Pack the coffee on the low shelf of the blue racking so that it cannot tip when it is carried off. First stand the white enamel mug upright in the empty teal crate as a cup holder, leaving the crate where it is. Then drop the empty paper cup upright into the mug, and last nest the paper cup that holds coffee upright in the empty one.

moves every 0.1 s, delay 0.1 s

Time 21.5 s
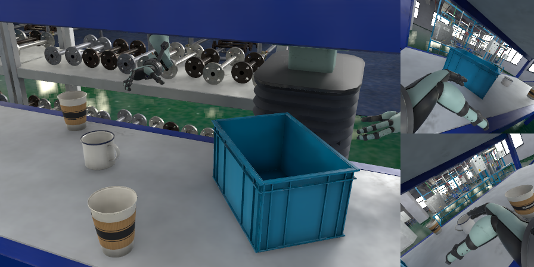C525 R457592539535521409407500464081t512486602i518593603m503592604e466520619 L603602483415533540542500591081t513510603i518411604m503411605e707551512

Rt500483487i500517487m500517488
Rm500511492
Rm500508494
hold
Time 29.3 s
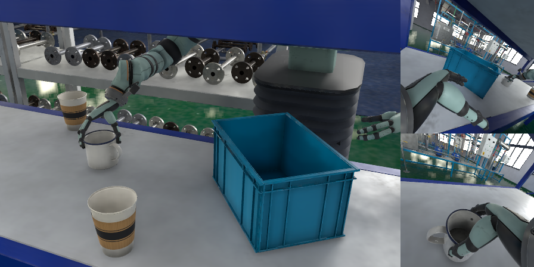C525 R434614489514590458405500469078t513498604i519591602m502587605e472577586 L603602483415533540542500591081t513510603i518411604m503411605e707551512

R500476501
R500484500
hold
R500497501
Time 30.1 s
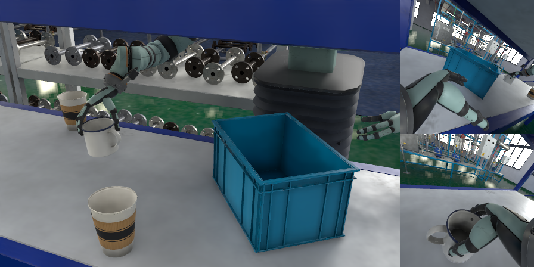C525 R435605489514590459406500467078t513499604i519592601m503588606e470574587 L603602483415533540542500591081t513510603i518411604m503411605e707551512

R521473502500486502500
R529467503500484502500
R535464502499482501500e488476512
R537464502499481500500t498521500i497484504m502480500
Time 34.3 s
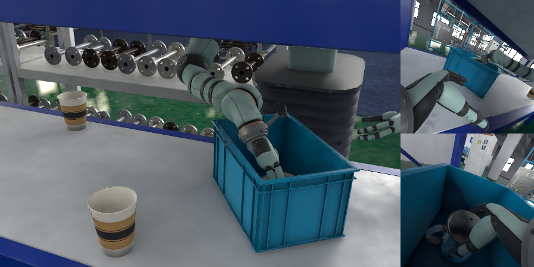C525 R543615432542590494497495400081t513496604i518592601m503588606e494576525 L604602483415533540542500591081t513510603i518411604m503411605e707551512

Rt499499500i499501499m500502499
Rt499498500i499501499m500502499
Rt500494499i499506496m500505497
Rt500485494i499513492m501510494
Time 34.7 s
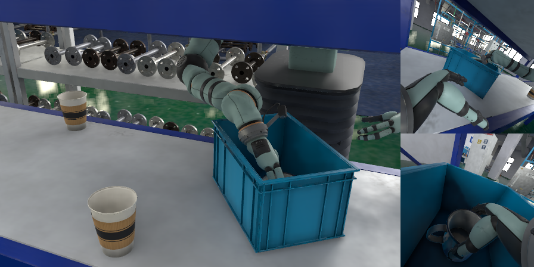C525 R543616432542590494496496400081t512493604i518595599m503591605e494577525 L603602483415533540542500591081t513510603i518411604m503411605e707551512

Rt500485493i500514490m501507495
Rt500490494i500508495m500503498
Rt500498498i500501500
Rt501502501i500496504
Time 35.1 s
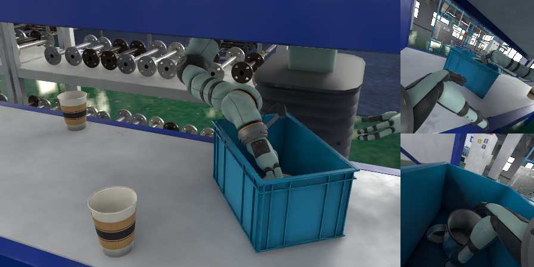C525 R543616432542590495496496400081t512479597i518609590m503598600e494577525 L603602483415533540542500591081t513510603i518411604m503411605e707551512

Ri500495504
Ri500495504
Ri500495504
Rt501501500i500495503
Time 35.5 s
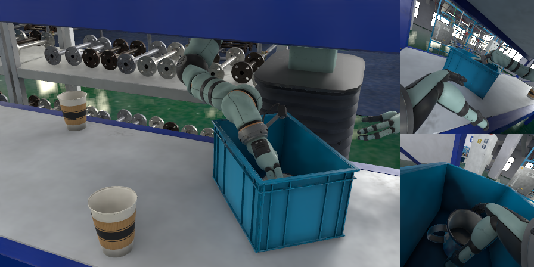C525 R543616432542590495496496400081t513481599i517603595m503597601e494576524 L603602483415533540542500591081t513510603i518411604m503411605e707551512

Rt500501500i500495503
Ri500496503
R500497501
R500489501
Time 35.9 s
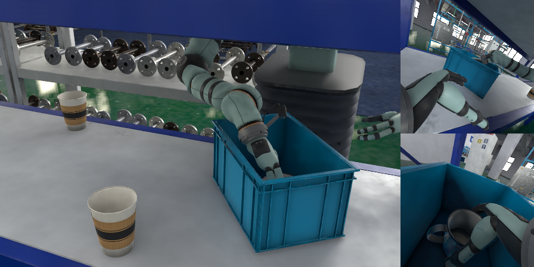C525 R543616432542590495496496400081t513482599i517598599m503597601e494576524 L603602483415533540542500591081t513510603i518411604m503411605e707551512

R501479501
R502468502
R503458503
R501452506500501499500
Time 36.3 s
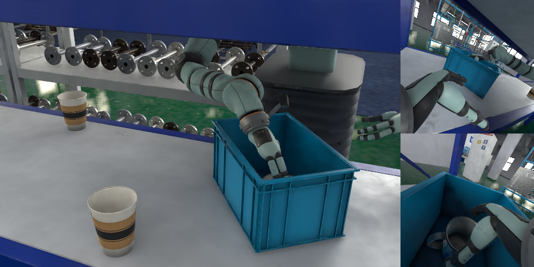C525 R544605432542591494496496400081t513482599i517597600m503597601e491573523 L603602483415533540542500591081t513510603i518411604m503411605e707551512

R496453512500503498500
R482464522499508496500
R468477531499513493500
R460487536498515491500
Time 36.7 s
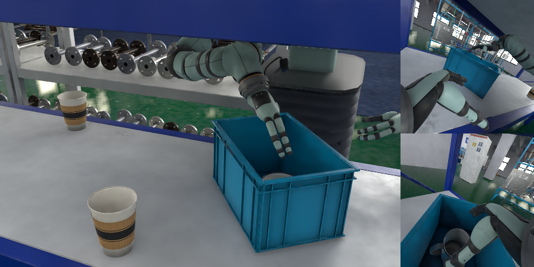C525 R539588439546588489487495401081t513482599i517597600m503597601e482572529 L604602483415533540542500591081t513510603i518411604m503411605e707551512

R458493537498515491500
R458497536498515492500
R458499536498515492500
R458500536497515492500
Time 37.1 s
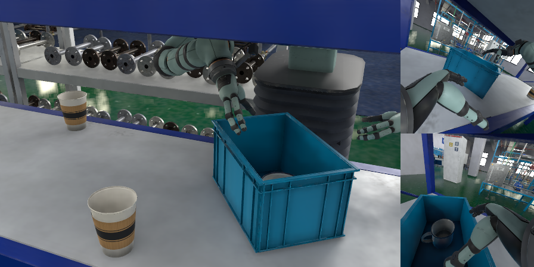C525 R521585454552581474463494407081t513482599i517597600m503597601e473576552 L603602483415533540542500591081t513510603i518411604m503411605e707551512

R458501536496516492500
R459502536496516493500
R459502536496515494500
R459503536496516494500
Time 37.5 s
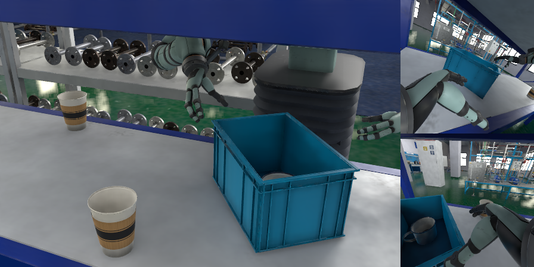C525 R503585469553573457442495419081t513482599i517597600m503597601e471576577 L603602483415533540542500591081t513510603i518411604m503411605e707551512

R459503537496517495500
R460502538496517496500
R461502538496517496500
R461503538497518497500
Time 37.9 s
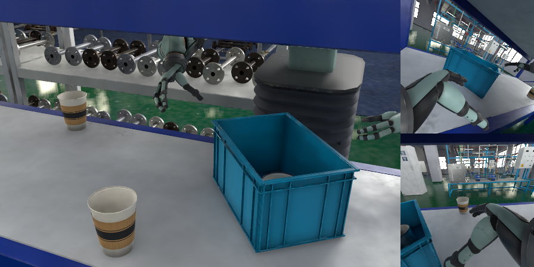C525 R485585484545566440423495436081t513482599i517597600m503597601e477575600 L603602483415533540542500591081t513510603i518411604m503411605e707551512

R461503538497518498500
R462502538498518499500
R463502539499519499500
R463502539499519499500
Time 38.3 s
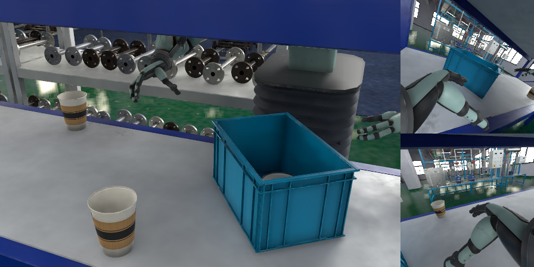C525 R467586500530563428409496459081t513482599i517597600m503597601e488574615 L603602483415533540542500591081t513510603i518411604m503411605e707551512

R464502539499519499500
R465502539500520500500
R466502538501520500500
R467501538502519500500
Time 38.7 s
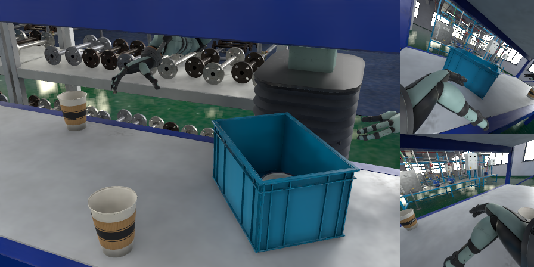C525 R451587517509562422401497486081t513482599i517597600m503597601e498575623 L603602483415533540542500591081t513510603i518411604m503411605e707551511

R468501538503519500500
R469502537503520500500
R470502537503520499500
R470501536504519499500
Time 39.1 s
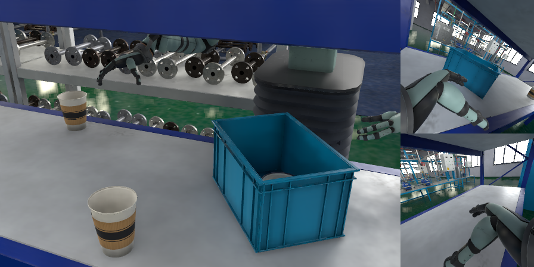C525 R436588533488564424401498514081t513482599i517597600m503597601e505577624 L603602483415533540542500591081t513510603i518411604m503411605e707551511

R470501536504519499500e501503497
R470502535504519499500
R469502535503519498500
R468502534503519498500
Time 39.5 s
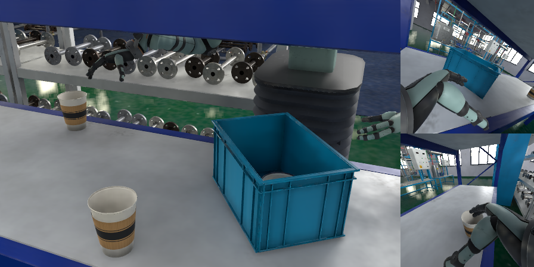C525 R423589548469569434409499541081t513482599i517597600m503597601e504579622 L603602483415533540542500591081t513510603i518411604m503411605e707551512

R468503533503519498500e490505489
R468504532503519498500e487504488
R468505529503518498500e485504485
R472506521503514498500
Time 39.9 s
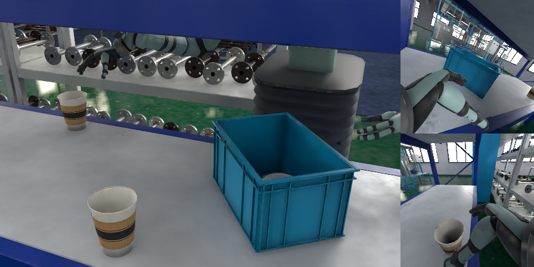C525 R408591562456572447423500564081t513482599i517597600m503597601e499581617 L603602483415533540542500591081t513510603i518411604m503411605e707551512

R478508512502510498500
R487505506501506499500
hold
hold
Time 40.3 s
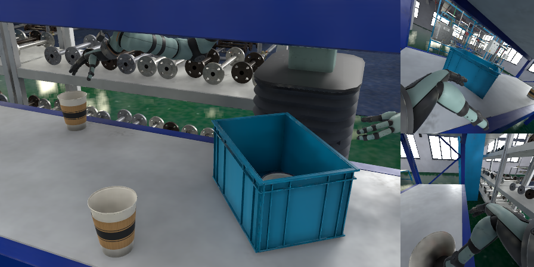C525 R400593567451574454432501573081t513482599i517597600m503597601e495581612 L603602483415533540542500591081t513510603i518411604m503411605e707551511

hold
R492505494t500503502i500492504m500495503
R484512487t500509505i500487506m500489505
R480517484t500509505i500487505m500488504
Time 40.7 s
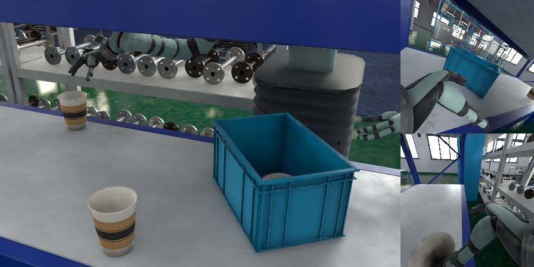C525 R397595565451574454432500573081t513483600i517594602m503595602e492582609 L603602483415533540542500591081t513510603i518411604m503411605e707551512

R480519483t500509504i500488502m500488502
R486518488t500511502i500490500m500489500e490500488
R494516495t500510501i501489500m500488500e496500495
R499513498500500501500t500511500i501489500m500488500
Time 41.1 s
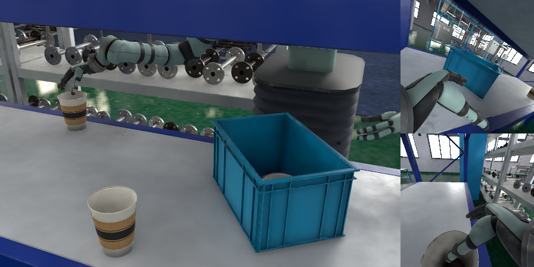C525 R390604559451574454432500573073t513494604i517578605m503580605e488583603 L603602483415533540542500591081t513510603i518411604m503411605e707551512

R501511499t500509499i500488500m500488500
R501506500t500507499i500490500m500489500
R501501500t500509500i500495500m500495500
Rt500507500i500499500
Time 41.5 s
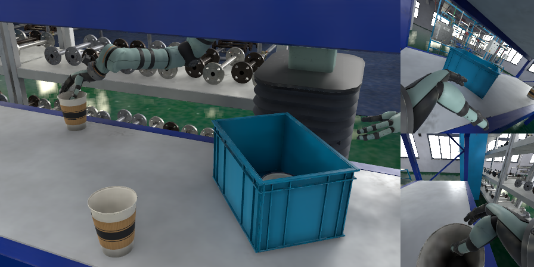C525 R390608558451574454432500573048t513505604i518565605m503566605e489584603 L603602483415533540542500591081t513510603i518411604m503411605e707551512

Rt500509499i500495499m500498499
Rt500500499i500499500m500498500
Rt500504500
Rt500507500i500496500m500498500
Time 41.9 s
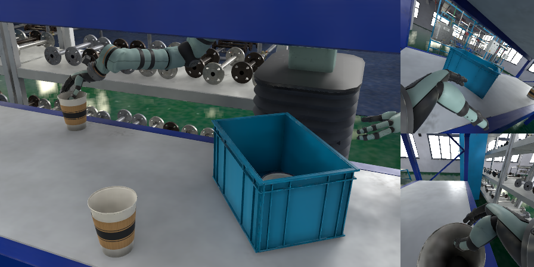C525 R390608558451574454432500573038t513512604i518562605m503564605e489584603 L603602483415533540542500591081t513510603i518411604m503411605e707551512

Rt500502500i500498500
R500499501t500504500i500495500m500495500
Rt500504500i500495500
Rt500504500m500496500
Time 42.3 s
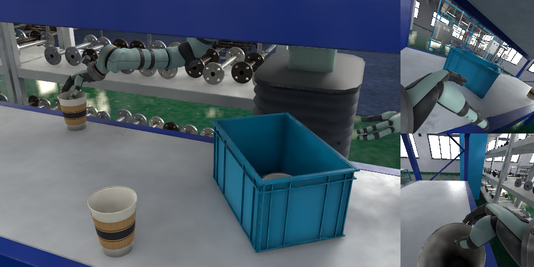C525 R390609558451574454432500573031t513517604i518559605m503561605e489584603 L603602483415533540542500591081t513510603i518411604m503411605e707551512

Rt500504500i500495500m500495500
Rt500504500i500495500
Ri500495500m500496500
Rt500504500i500495500m500495500
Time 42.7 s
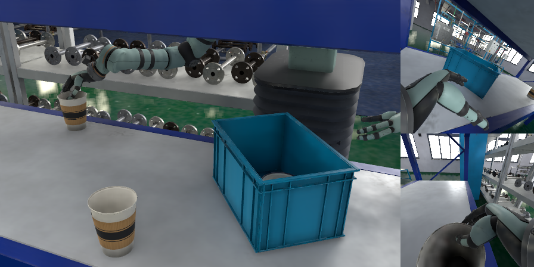C525 R390608558451574454432500573020t513521604i518553605m503556605e489584603 L603602483415533540542500591081t513510603i518411604m503411605e707551512

Rt500504500i500495500
Ri500495500m500496500
Rt499504500i500495500m500495500
Rt499504500i500494500
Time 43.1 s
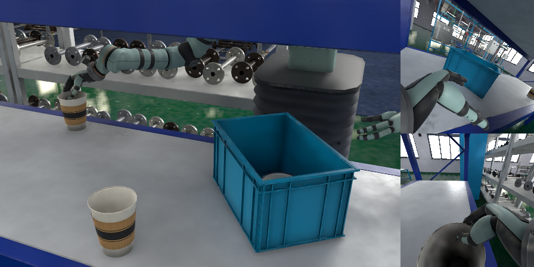C525 R390608558451574454432500573011t513525604i518547606m503551605e489584603 L603602483415533540542500591081t513510603i518411604m503411605e707551512

Rt500504500m500495500
Rt500504500m500495500
Rt500504500m500495500
Rt500502500i500497499m500497500
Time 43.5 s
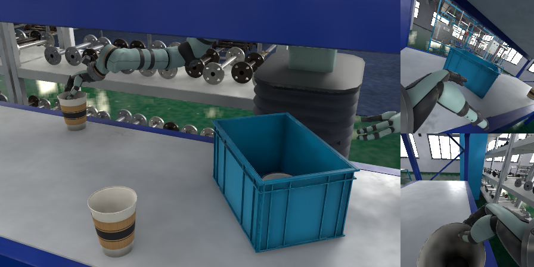C525 R390608558451574454432500573002t513529605i518543606m503545605e489584603 L603602483415533540542500591081t513510603i518411604m503411605e707551512

Rt501506498i499493497m500499499
Rt501511496i499489496m500499498
Rt502516494i498488495m501497498
hold
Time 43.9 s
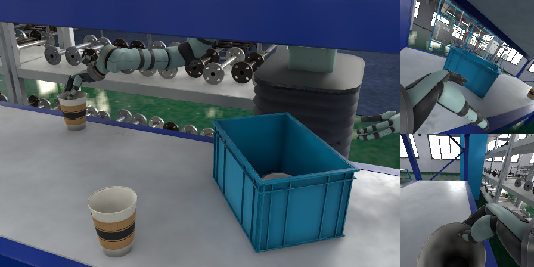C525 R390608558451574454432500573000t513531604i518542605m503543604e489584603 L603602483415533540542500591081t513510603i518411604m503411605e707551512

Ri498487494
Rm500498499
hold
Rt501516494i497489495
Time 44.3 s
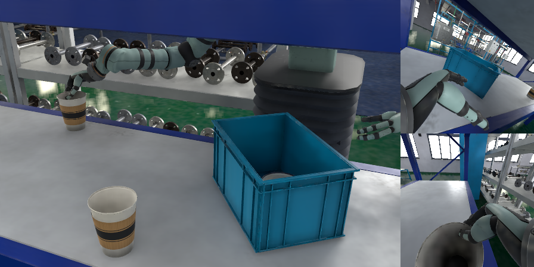C525 R390608558451574454432500573000t513531604i520540605m504542604e489584603 L603602483415533540542500591081t513510603i518411604m503411605e707551512

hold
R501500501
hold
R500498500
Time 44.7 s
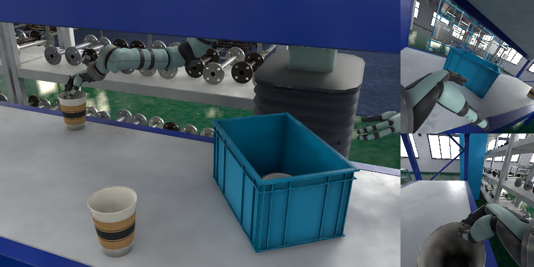C525 R390609558451574454432500573000t514531604i522540605m504542604e489584603 L603602483415533540542500591081t513510603i518411604m503411605e707551512

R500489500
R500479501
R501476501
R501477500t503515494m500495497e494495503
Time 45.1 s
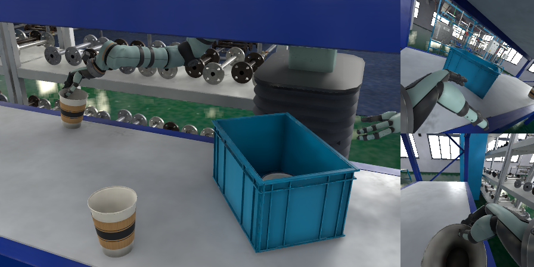C525 R390603558451574454432500573000t512532604i521538604m504544605e488583603 L603602483415533540542500591081t513510603i518411604m503411605e707551512

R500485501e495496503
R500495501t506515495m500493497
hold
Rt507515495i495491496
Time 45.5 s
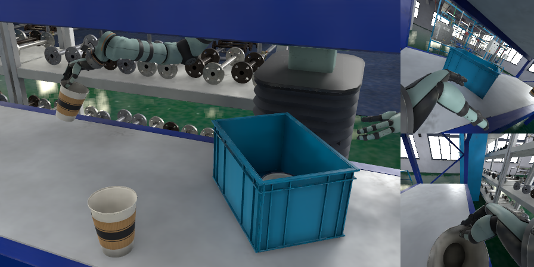C525 R390598558451574454432500573000t510532604i521538604m503544605e487582603 L603602483415533540542500591081t513510603i518411604m503411605e707551512

R502498499
R508493493500498500500
R514487486500496500500t508515493
R522484478499494501500
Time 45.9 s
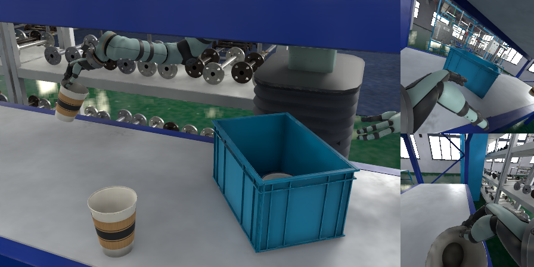C525 R392597556452574454431500572000t510532604i519539604m503543605e487583603 L603602483415533540542500591081t513510603i518411604m503411605e707551512

R528482472498491501500e506504500
R531480469498489501500e505502501
R533481467498487501500e504502500
R534481466498486501500e503502499
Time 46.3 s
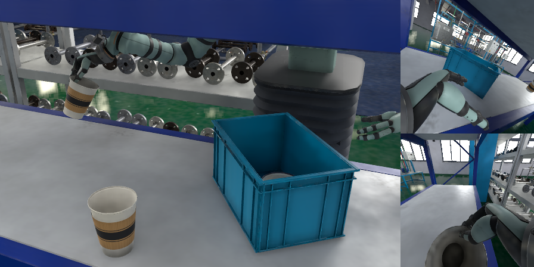C525 R405589542457572446421500562000t511531604i518538604m503543605e490584603 L603602483415533540542500591081t513510603i518411604m503411605e707551512

R534482466498486500500t509516494i498492496m501495496e501502497
R534482466497485500500e499502496
R534482466497485500500e498501495
R534482465497485500500e496501492
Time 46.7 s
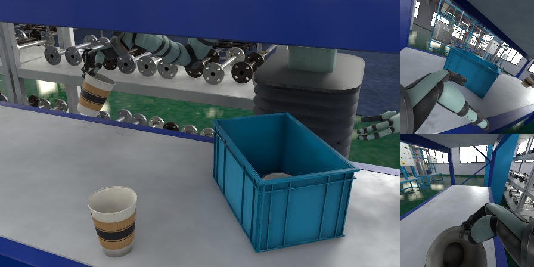C525 R420582527469570436410501544000t511531604i519538604m504543604e490585601 L603602483415533540542500591081t513510603i518411604m503411605e707551512

R534482465497484500500e494500490
R534483466497484500500e492501489
R535483465497485500500t510517494i497492496m500494497e490500486
R535484465498485499500
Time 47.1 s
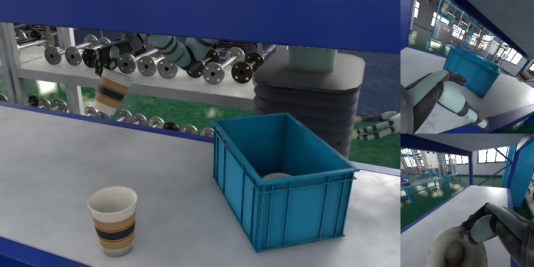C525 R436574511484567428403501522000t511531604i519537604m504543604e487586595 L603602483415533540542500591081t513510603i518411604m503411605e707551512

R535484466498484499500
R535484466498484499500
R536485466499484498500
R536486466500484498500
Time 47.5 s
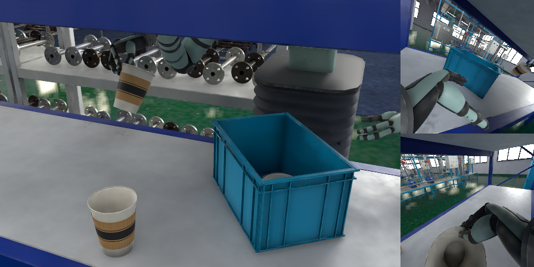C525 R452568495502566425400503500000t511531604i519537604m503543604e482586584 L603602483415533540542500591081t513510603i518411604m503411605e707551512

R537487465500483498500e486494470
R537488465500483497500e487492469
R537488466501484497500
R537489467502484497500
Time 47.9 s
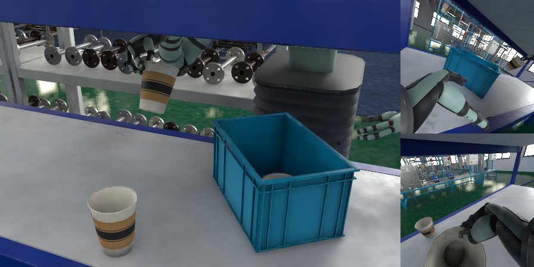C525 R469563480522566428403506476000t511531604i519537604m503543604e477583570 L603602483415533540542500591081t513510603i518411604m503411605e707551512

R538490467503483497500
R539491466503483498500
R539492466504484498500
R539493467505484498500
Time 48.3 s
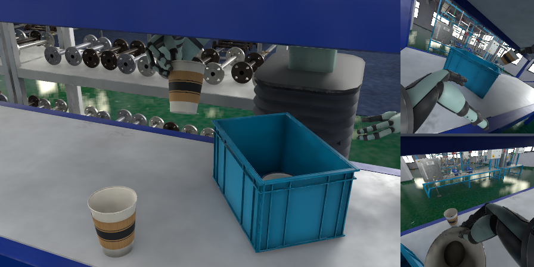C525 R486560465541568439412511453000t511531604i519537604m503543604e476579552 L603602483415533540542500591081t513510603i518411604m503411605e707551512

R540494467505483499500
R541496467506483500500e510487457
R541498468507484500500e514487457
R541500467507484501500e516486459
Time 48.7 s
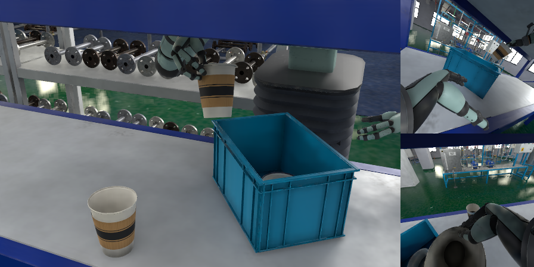C525 R505559450554573458426517434000t511531604i519537604m503543604e479573534 L603602483415533540542500591081t513510603i518411604m503411605e707551512

R540503467507484503500e519484461
R540508468507485505500
R540512468507486506500
R537518469507487507500
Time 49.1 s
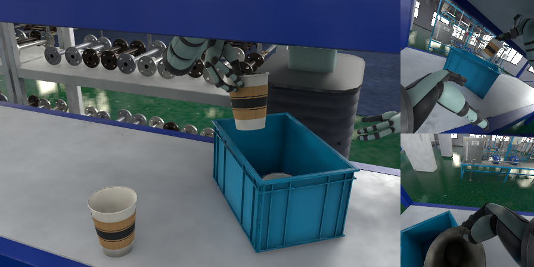C525 R523563436557580481443522421000t511531604i519537604m503543604e489565517 L603602483415533540542500591081t513510603i518411604m503411605e707551512

R534523472507487509500
R529526477505489510500
R523525482503493509500
R515520487502495507500
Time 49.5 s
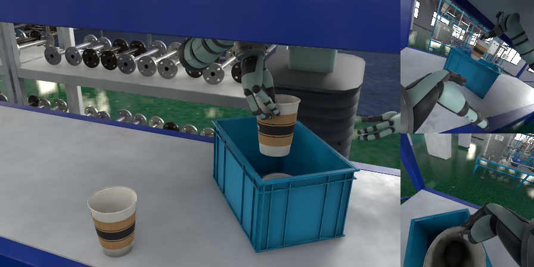C525 R537574425548588499454523414000t511531604i519537604m503543604e500561507 L604602483415533540542500591081t513510603i518411604m503411605e707551512

R509515492501497506500
R504508497
R500501500500500501500
hold
